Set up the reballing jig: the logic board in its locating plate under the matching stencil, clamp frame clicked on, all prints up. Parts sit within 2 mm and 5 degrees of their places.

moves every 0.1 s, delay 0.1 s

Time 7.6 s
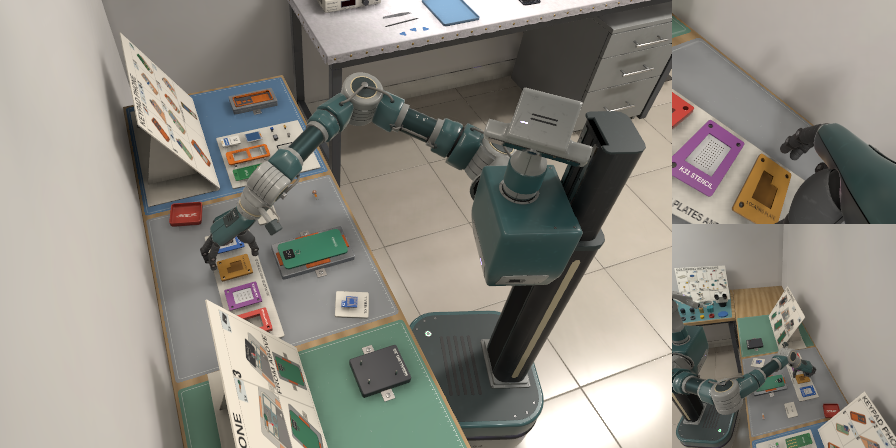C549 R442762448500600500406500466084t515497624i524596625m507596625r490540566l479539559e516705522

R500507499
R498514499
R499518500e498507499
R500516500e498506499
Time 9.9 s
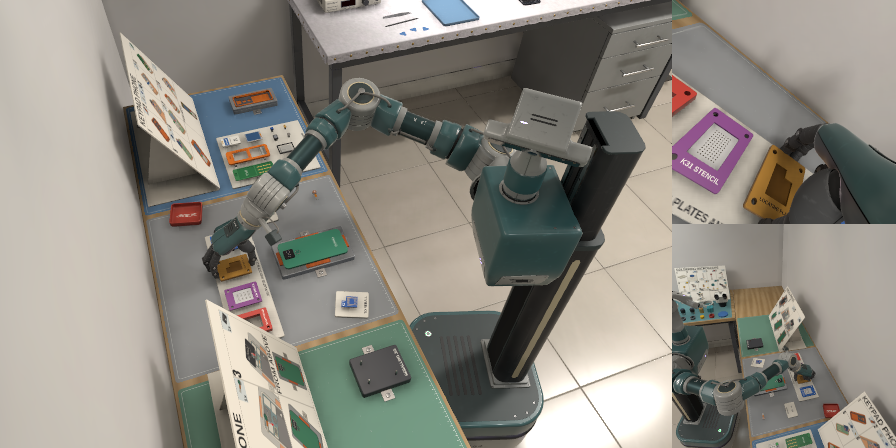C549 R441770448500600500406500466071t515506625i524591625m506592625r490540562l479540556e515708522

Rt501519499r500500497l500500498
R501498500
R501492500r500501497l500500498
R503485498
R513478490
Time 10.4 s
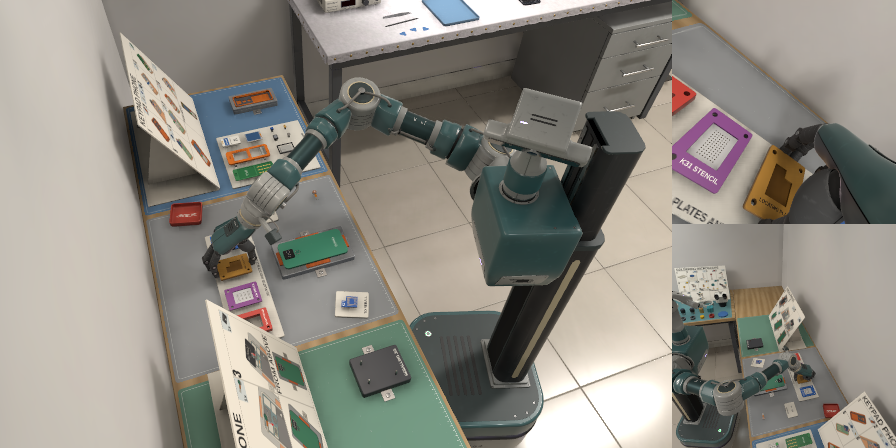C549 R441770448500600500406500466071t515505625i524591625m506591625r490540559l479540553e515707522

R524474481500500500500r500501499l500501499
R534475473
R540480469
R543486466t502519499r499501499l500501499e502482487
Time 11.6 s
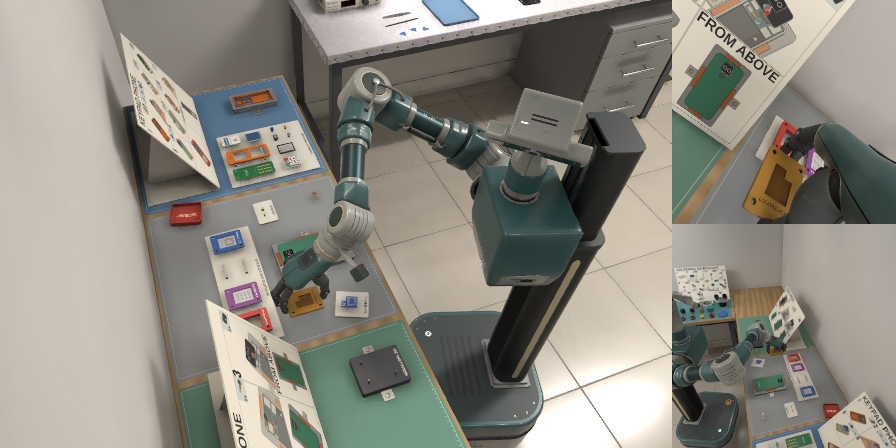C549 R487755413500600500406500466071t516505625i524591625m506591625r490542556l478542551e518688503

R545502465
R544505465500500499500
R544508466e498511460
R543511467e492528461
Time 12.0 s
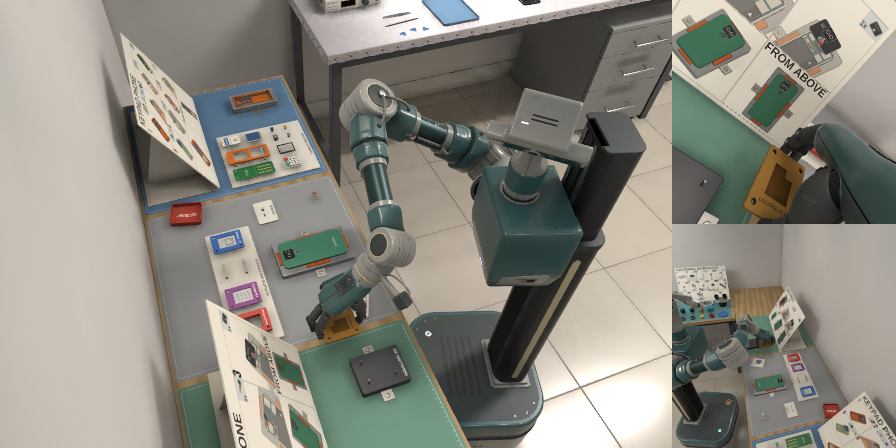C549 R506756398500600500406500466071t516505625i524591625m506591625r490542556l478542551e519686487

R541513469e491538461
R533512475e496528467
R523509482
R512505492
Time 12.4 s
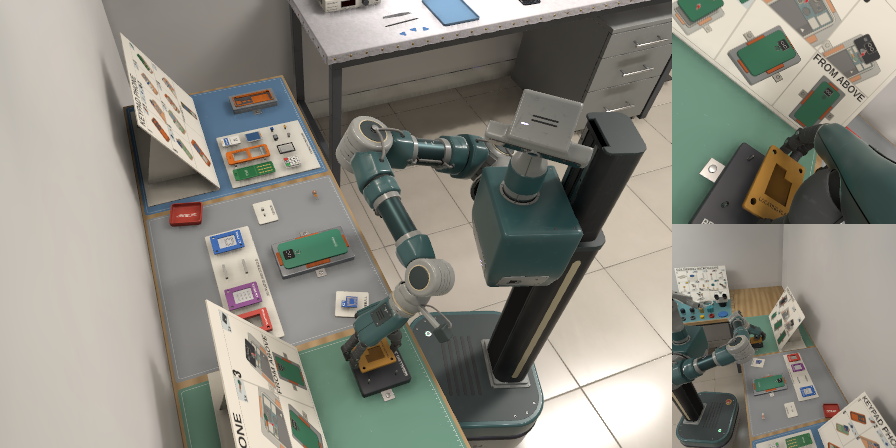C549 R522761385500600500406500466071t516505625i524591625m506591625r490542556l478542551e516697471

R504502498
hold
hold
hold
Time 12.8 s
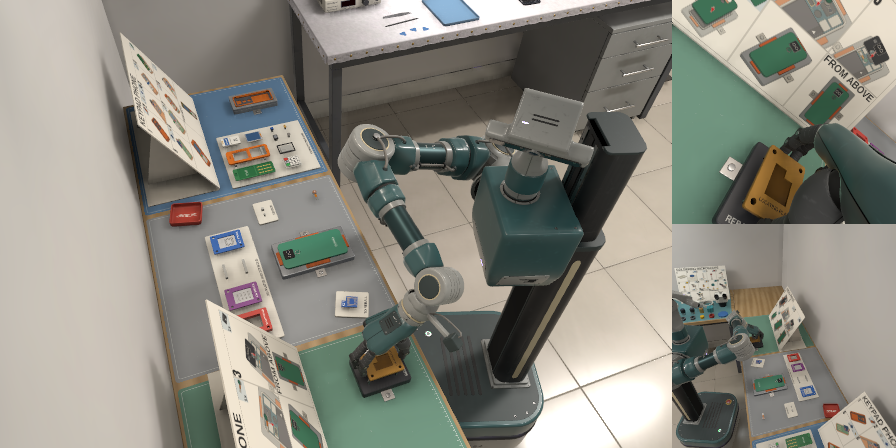C549 R525762383500600500406500466071t516505625i524591625m506591625r490542556l478542551e517698468

hold
R501500501
hold
Rt500519499i499490501r500501500
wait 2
R499504500e497507501
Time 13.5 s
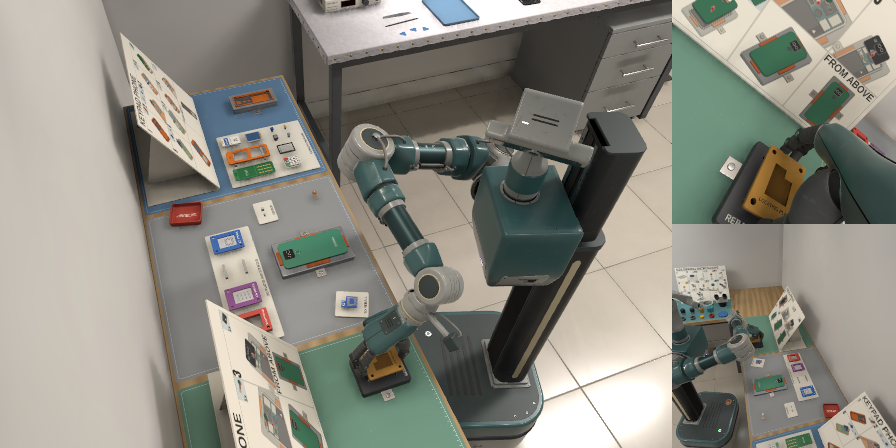C549 R525762383500600500406500466071t515505625i524591626m506591625r490543556l478542551e517698468

R497508500e495514501
R498510500500499500500e494516502
R500509500e495515501
R501508500e496514500
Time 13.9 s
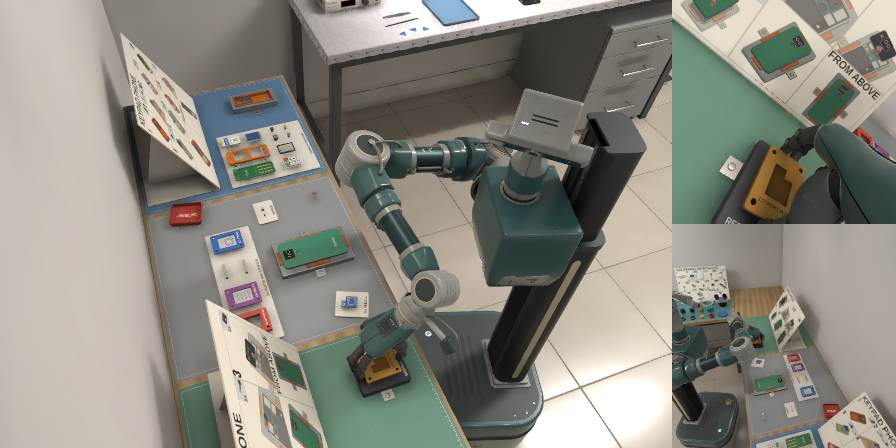C549 R524765383500600500406500465071t515505625i524591626m506591625r490543556l478542551e516702468

R501507500t500514499i499492500m500494500e496515500
Rt500505500i500497500m500498500
Rt500499500i500501500m500501500
Rt500499500i500501500
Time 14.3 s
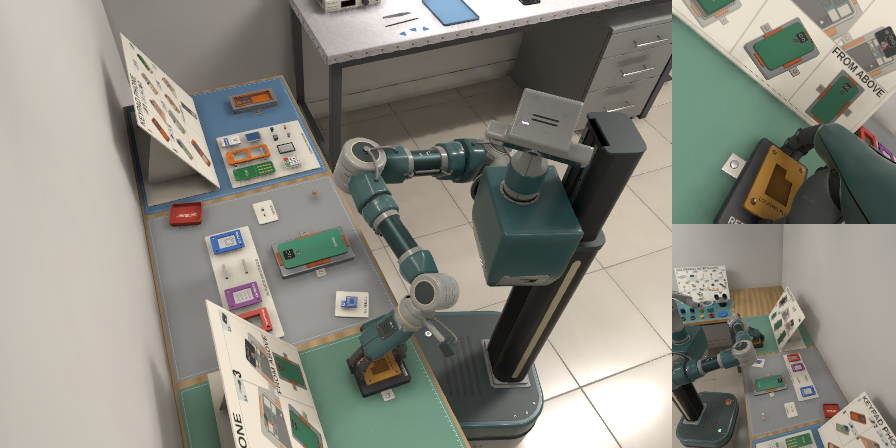C549 R524767383500600500406500465072t515505624i524592625m506592625r490543556l478542551e514707468

Rt500498500i500502500m500502500
Rt500498500i500502500m500503500
Rt500496500i500504500m500505500
Rt500497500i500503500
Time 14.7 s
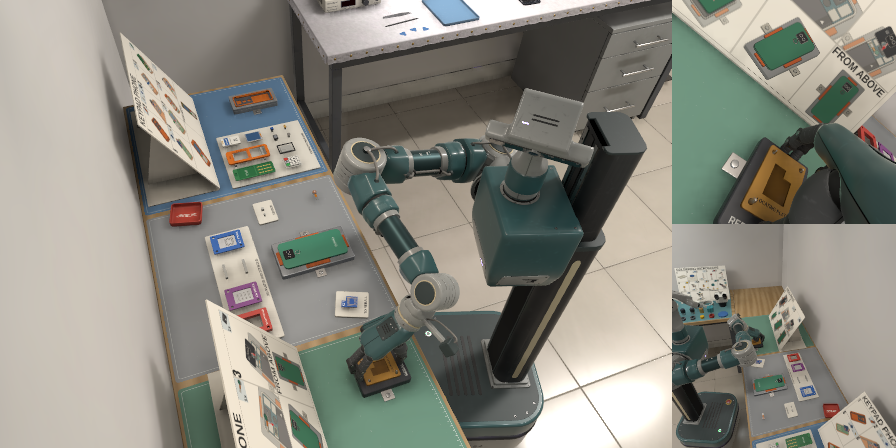C549 R524767383500600500406500465077t515502624i524594625m506593625r490543556l478542551e514707468

Ri500500501m500505501
Ri500498500
hold
hold
R500498500t500495500i500504500m501507500r500499504l500500502
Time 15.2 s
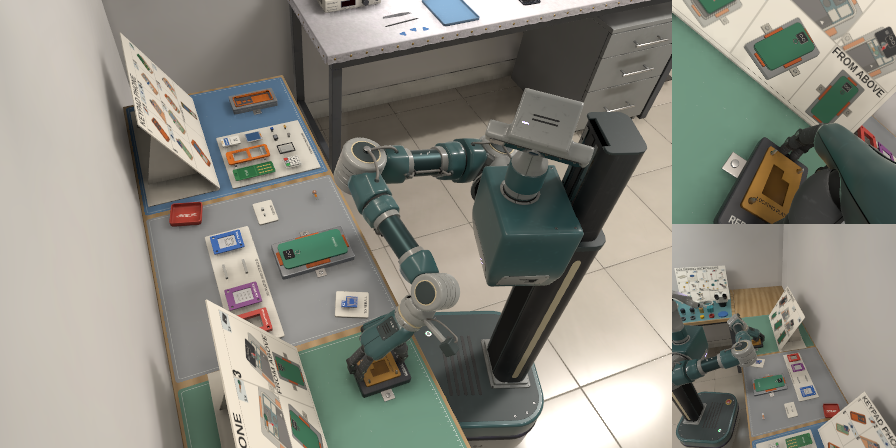C549 R524767383500600500406500465081t515500624i524595626m506597625r490543556l478542551e514707468

R500494500m501508500l501498505
R500487501i500504500m500504500r500498507l501497506
R501482502m500498500l500499503
R500481503m499496500r500501503l500500502
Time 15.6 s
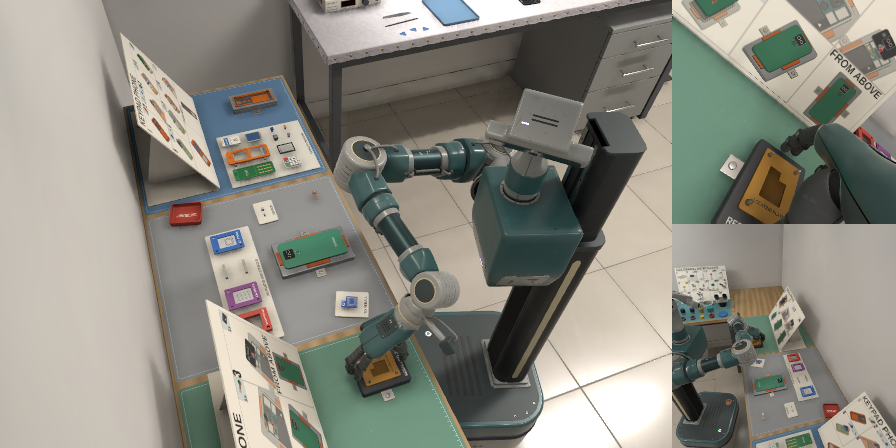C549 R524766383500600500406500465091t515495624i524598626m507603625r490542560l478541554e514706468

R500485504r500500502l500500502
R500491503r500500502
hold
Rl501500501
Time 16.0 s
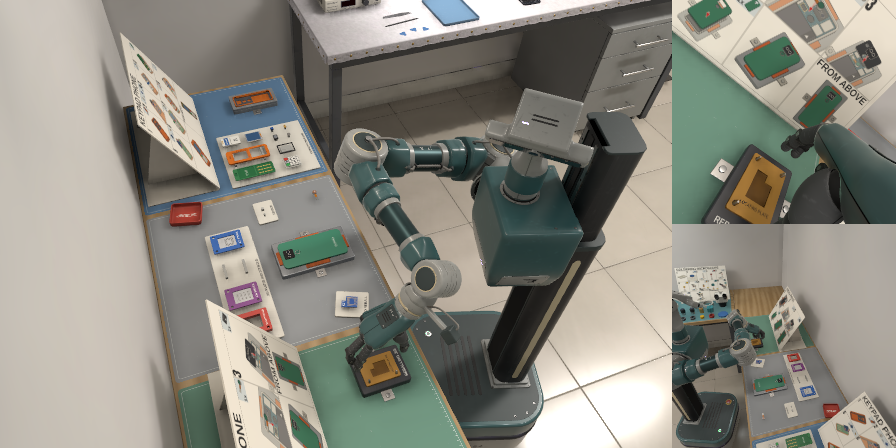C549 R523759385500600500406500465090t515495624i524599626m506600625r490541565l478540558e515703470

Rr500499501
hold
Rt500499500i499501500m500493500
Rt500497500i496503500m499472493
Rt500495499i493505499m499450472
Rt500495499i493505498m500454457l500499501
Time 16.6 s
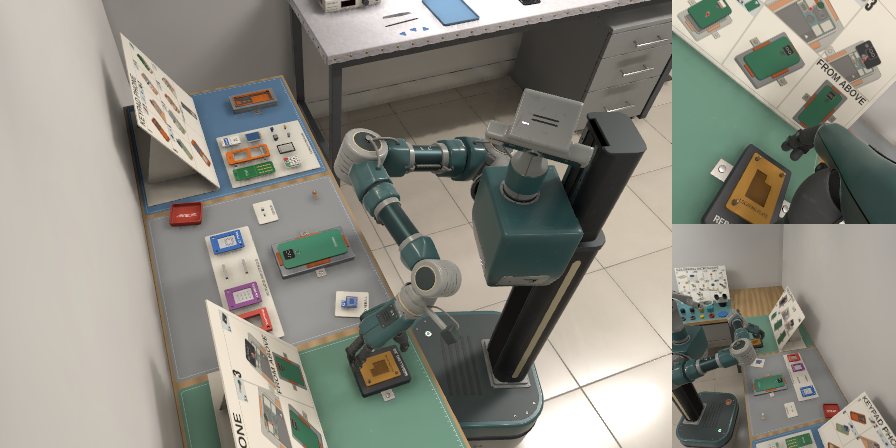C549 R523759385500600500406500465087t515493624i523601625m506590624r490540566l479540559e515703470

Rt500496499m501473461
Rm501492476
Ri499502499m501498490
Rm500499495
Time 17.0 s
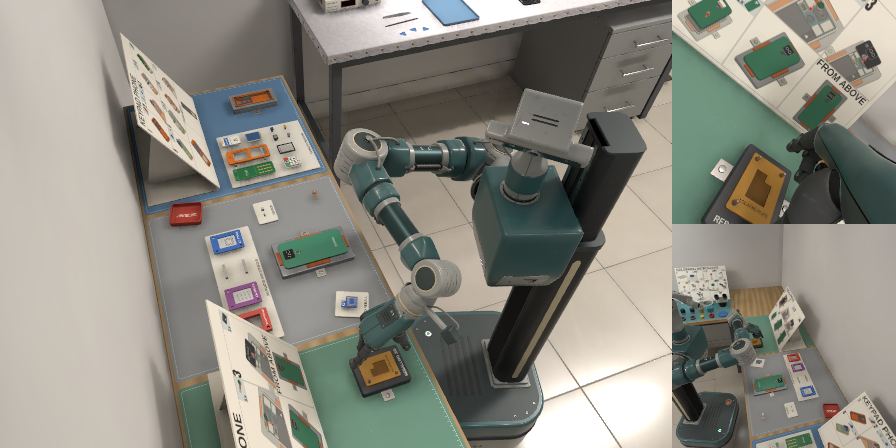C549 R523759385500600500406500465071t515488623i516603625m506544579r490540566l479539560e515703470

R500499502500501500500t500502501i499497501
R498494509500503500500t500508502i500492501m500500499
R494489518500505500500t500512501i500488500
R489487533499509501500t500514501i500490498e499485527
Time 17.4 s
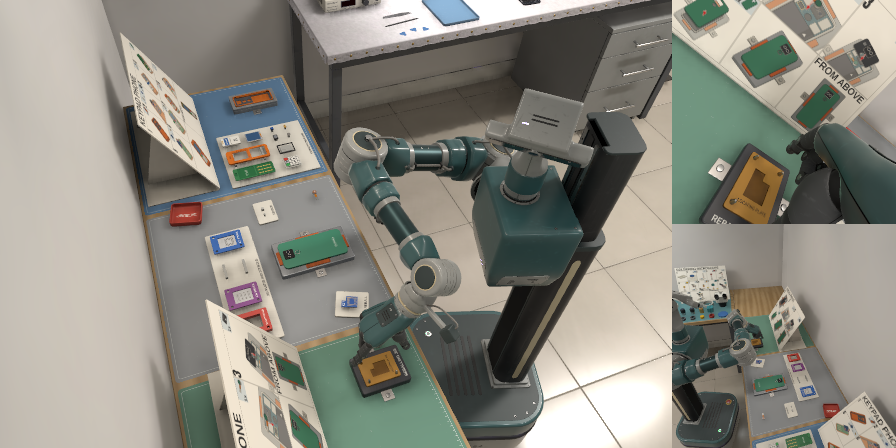C549 R523758386500600500406501467067t515490624i515599626m506543575r490540566l479539560e515702471

R485490545500513501500t500510500i500491491e500479538
R483495552500514500500i500489484e499486543
R483502552500514499500t500501497i501490484e498496543
R484513550500514500500t500504493i500497492
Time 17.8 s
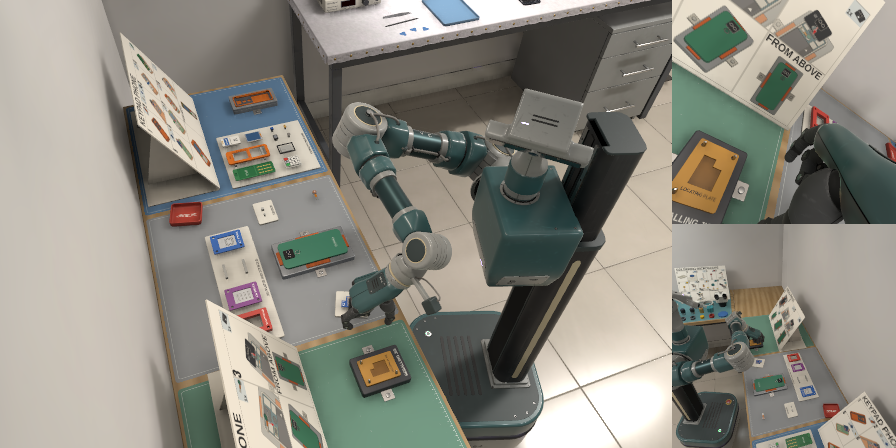C549 R517754403500600499401499483044t515504625i515583617m506543575r490540566l479539560e514696486

R486521545501514500500t501510486i501498497
R489523532501511500500t500511484i500499499
R493520519501508500500t501509494i501496498m500500499
R498512508t500508504i501490497m500500497r500501498l500501498
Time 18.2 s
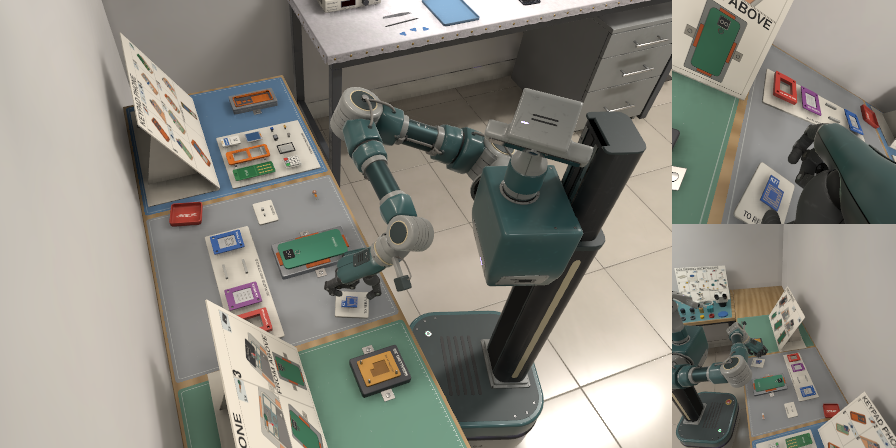C549 R511761422500600499400500502032t516514613i516578608m506543575r490540566l479539560e513699500

Rt500498500i500501500m500500499r500501500l501500500
Rt499500497i500499500
Rt499495494i499504501m500500502r500500501l500500501
Rt500500495
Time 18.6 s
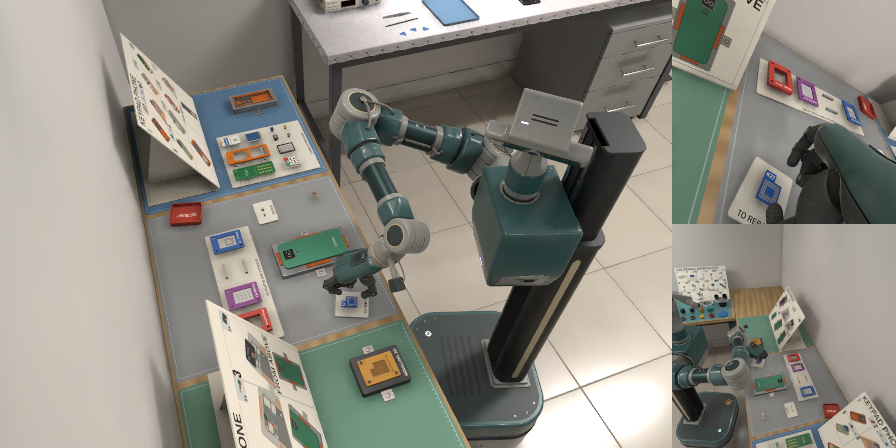C549 R510764424500600500400500505027t516517611i516575607m506543573r490541566l479539559e512700501

Rt500498500
Rt500501501i500497500m500500499r500500499l500500499
Rt500501499i500500501m500501500r500499500l501500500
Rt500501499i500498500m500500499
Rt501505498i501496499m500500498r500500498l500500498
Rt500501499i500502500m500500501r500501500l500500501
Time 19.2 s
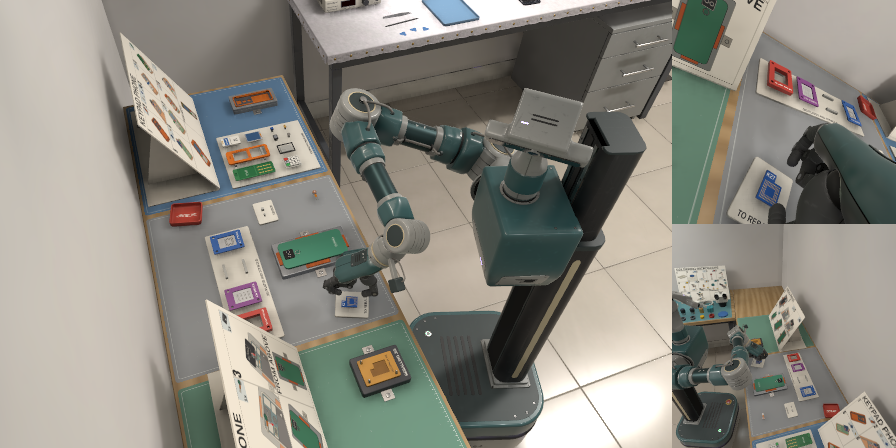C549 R510764424500600500400500505027t516517608i516574608m506544574r490540566l479539559e512700501

Rm500500501l500500501
Ri499504501r500500501
hold
hold
R501500499
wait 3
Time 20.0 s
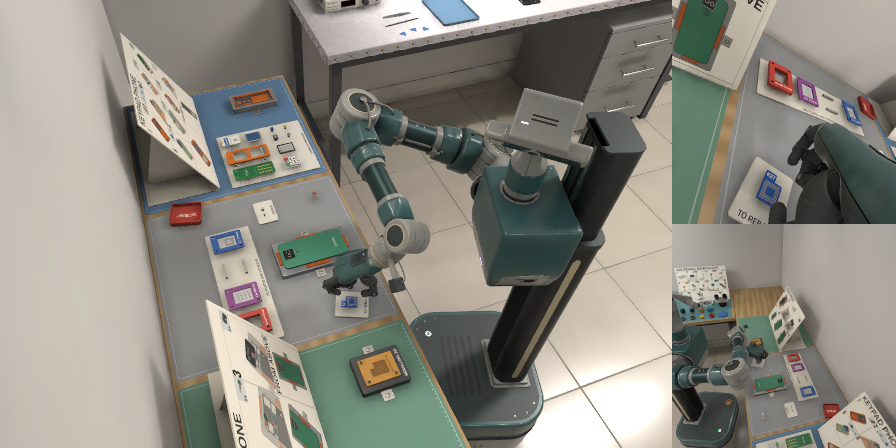C549 R510764424500600500400500505027t516518607i516576608m506544574r490540566l479539560e512700501

R500507500
R499514500500499500500
R499517500
R500516500500499500500
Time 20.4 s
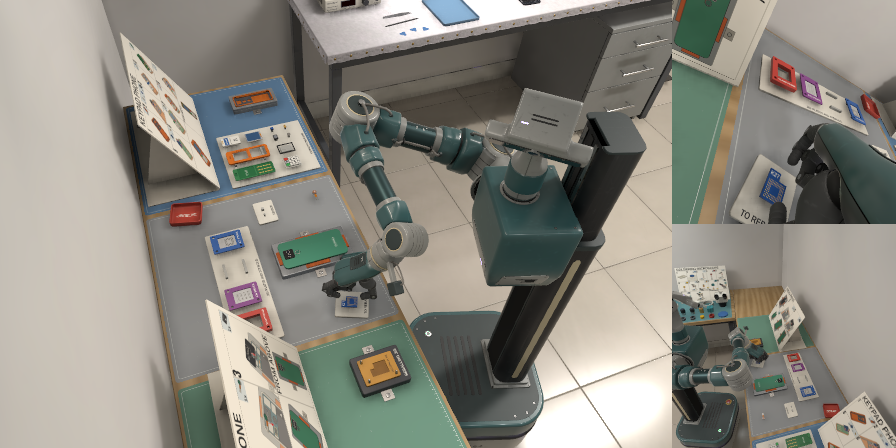C549 R509768424500600500400500504027t516518607i516576608m506544574r490540566l479539560e512702501

R501513500
R501509499
hold
hold
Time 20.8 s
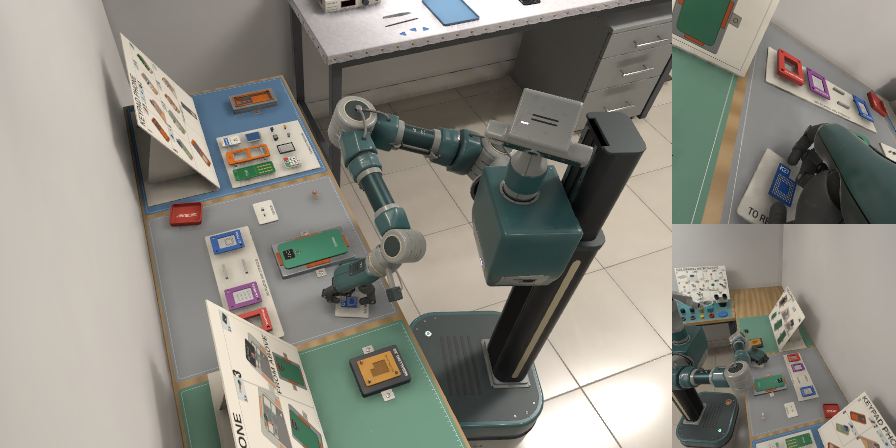C549 R509773424500600500400500504027t516518607i516576608m506544574r490540566l479539560e511705501

hold
Rt501505500i501495500
hold
Ri501495500
Ri500495500
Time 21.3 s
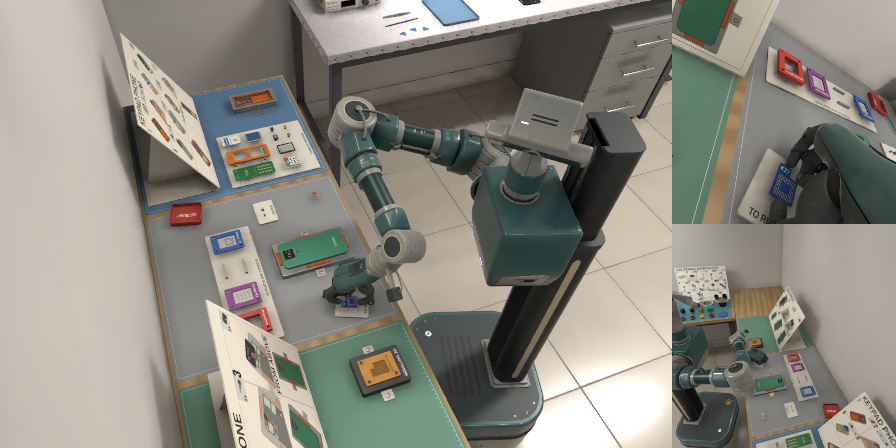C549 R509773424500600500400500504021t517522607i517572608m506544574r490540566l479539560e511705501

Ri500495500
Rt500498500i500499500
Rt500499499i501498499m500500499r500500499l500500499
Rt500502499i501498498m500500497r500500497l500500497
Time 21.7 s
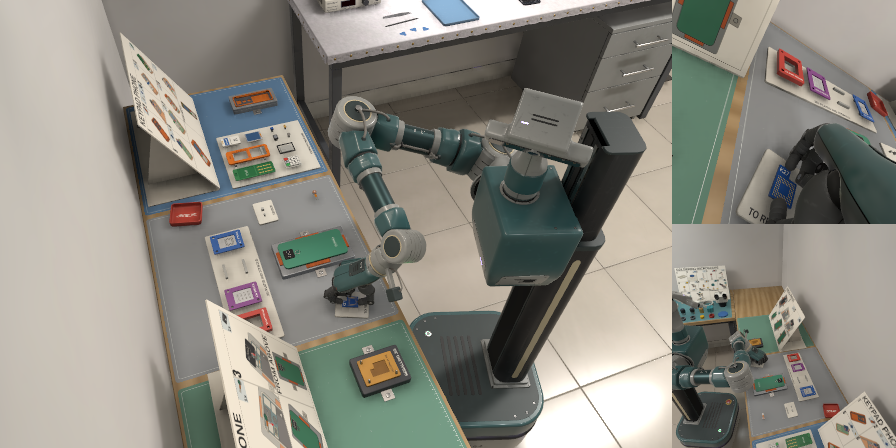C549 R509773424500600500400500504020t517521607i517569608m506544574r490540566l479539560e511705501

Rt500502499i501497498l501500497
Rt500504499i500496499m500500497r500500497
Ri500495499m500500497r500500497l501501498
Rm500500497l500500498
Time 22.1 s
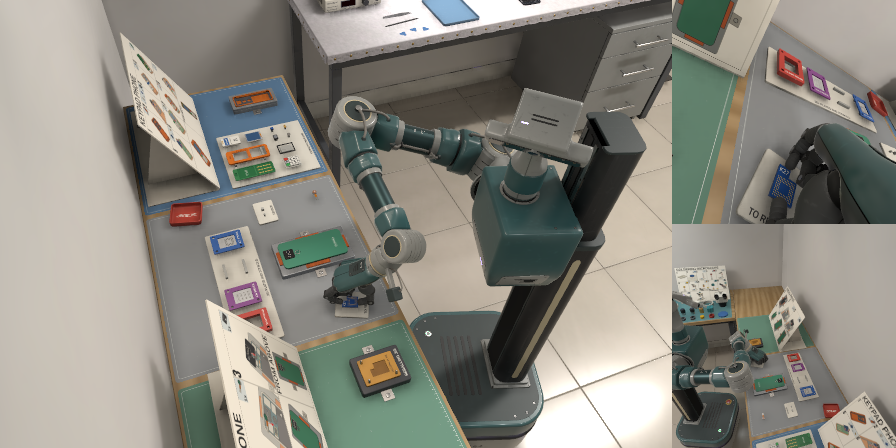C549 R509773424500600500400500504019t517522606i517569607m506544571r490540563l479539557e511705501

Rt500502499m500500497r500500497l500500498
R500499500m500500497r500500497l500500498
R500496500
R501490498m500500497r500501498l500501498
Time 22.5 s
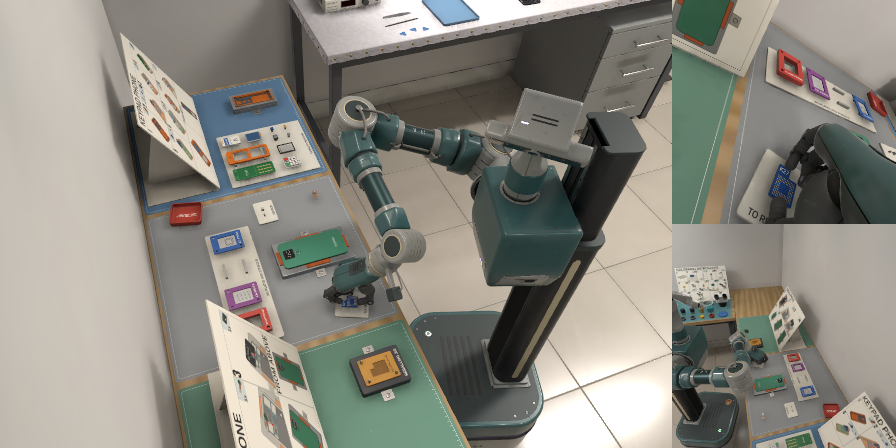C549 R509773425500600500400500504019t517523607i517569608m506544567r490540559l479540554e511705501

R503485495500499500500
R506481486500496500500
R510479473500492500500m500501499r499502499l500501499
R514481462500490500500
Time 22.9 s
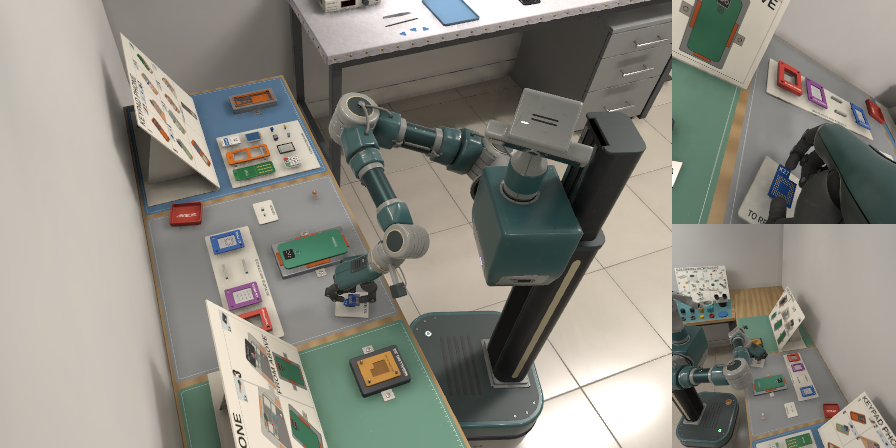C549 R511766421500600500400500500019t517523607i517569608m506544565r490541558l478541553e512702500

R516488456500489500500
R517495454500488500500
R517499453500488501500
R517503454500488501500
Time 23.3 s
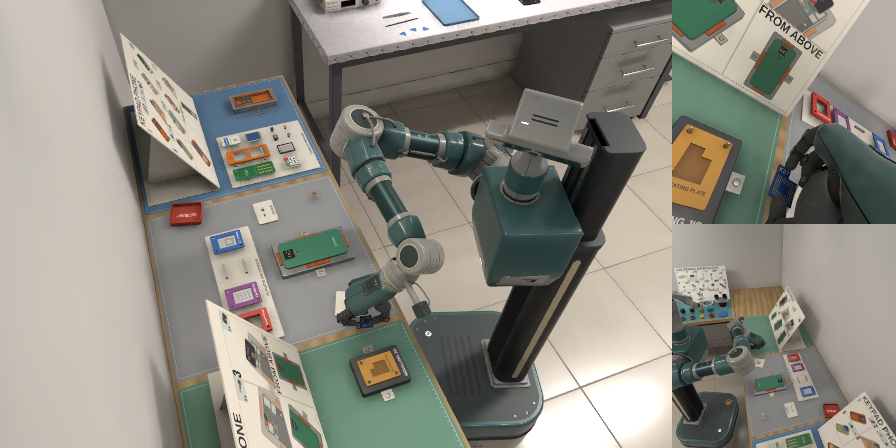C549 R517762402500600500401501483019t517523607i517569608m506545564r490543557l478541552e513700485

R516508456499489500500
R514511464499491500500
R510511474499493500500e501514481
R506508485499496500500e499515489
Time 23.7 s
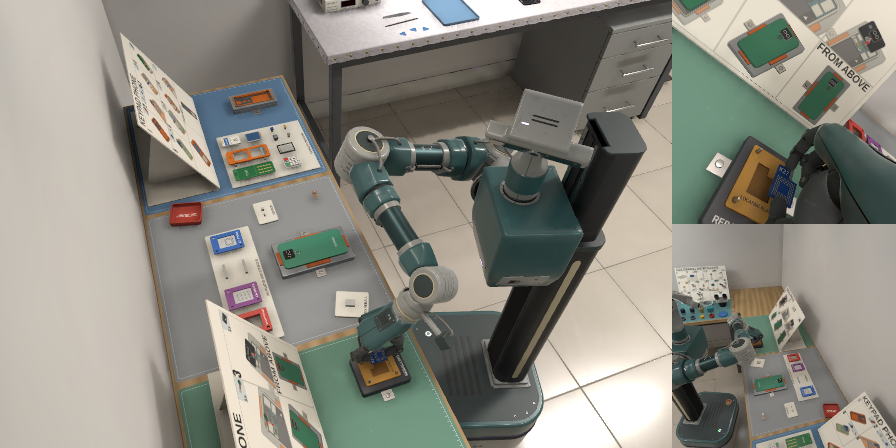C549 R523765385500600500405500469019t517523607i517569608m506545564r490543557l478541552e515702470

Re498510497
R502501500
R501500501t498502498
hold
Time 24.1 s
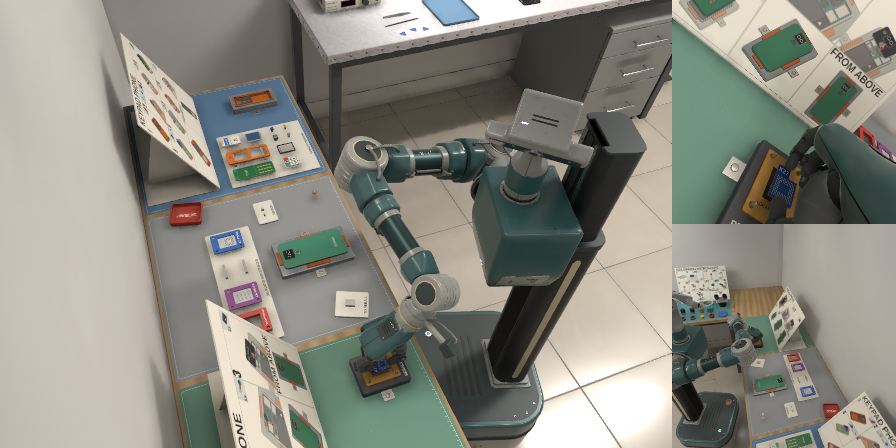C549 R524767383500600500406500467019t517523607i517569608m506545564r490543557l478541552e515706467

hold
hold
R501500501
hold
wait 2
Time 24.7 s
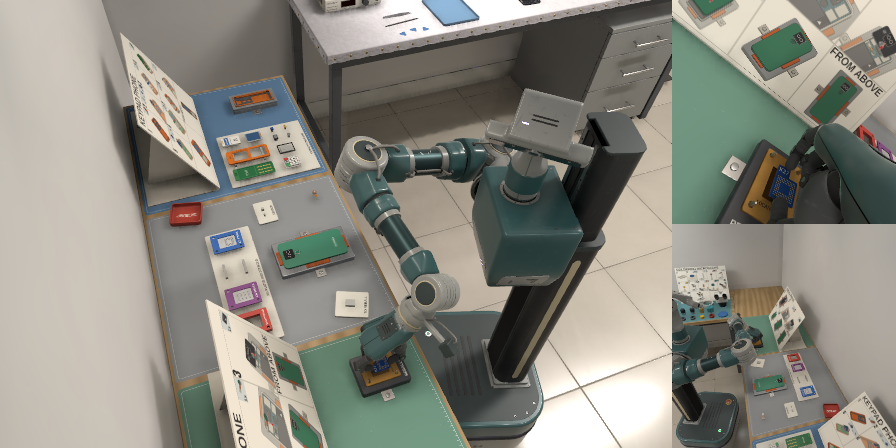C549 R524767383500600500406500467019t516523606i517569608m506545564r490543557l478541552e515706467

R500503500e499506499
R500507499501501500500e497513499
R500509499e497515498
R501508500500501500500e497513500
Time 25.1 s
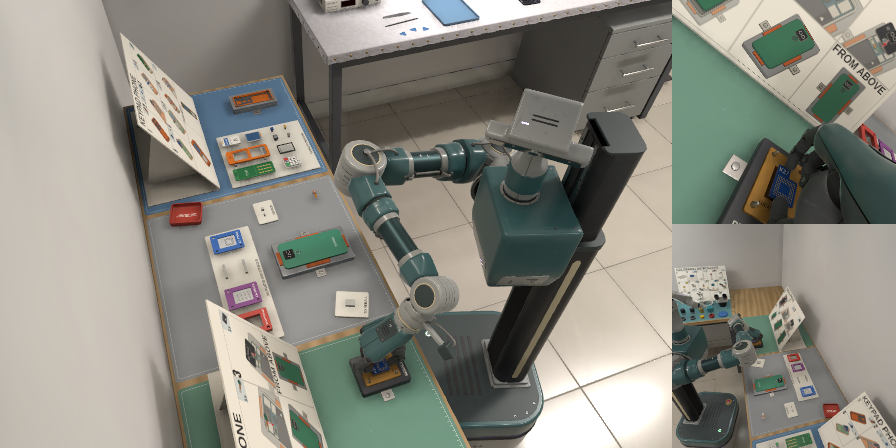C549 R524769383500600500405500467019t516523606i517569608m506545564r490543557l478541552e514708467

R501505501e498508501
Re499504501
hold
hold
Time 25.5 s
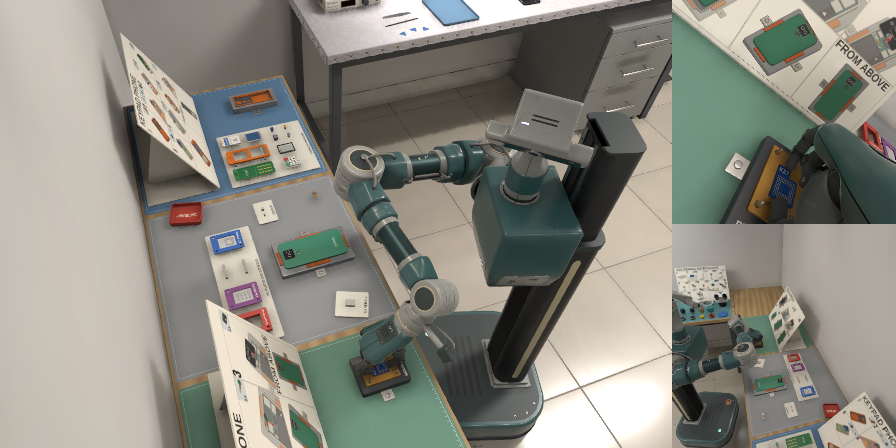C549 R524770383500600500405500468019t516523606i517569608m506545564r490543557l478541552e514712466

Rt500502500i501496499
Rt500501500i500498500
Rt500499500i500501500
Rt500498499i500502500
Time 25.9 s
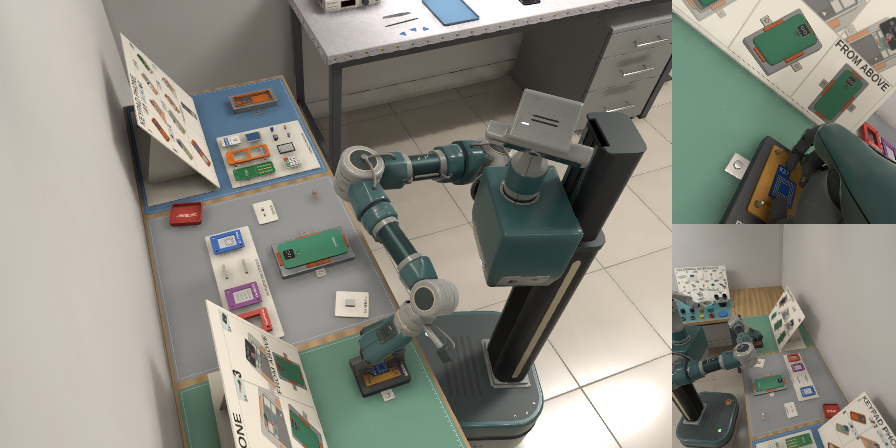C549 R524770383500600500405500468019t516523607i517569608m506545564r490543557l478541552e514712466

Rt500497500i500503500
Rt499497500i499504500
Rt499499500
Ri499503501
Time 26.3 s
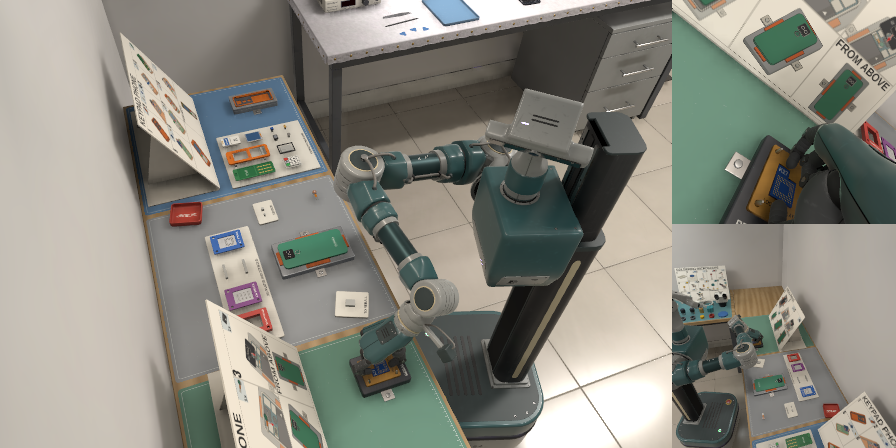C549 R524770383500600500405500468024t516520607i517571607m506545564r490543557l478541552e514712466

Ri499503501
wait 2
R499500499
R498500499
R498500499
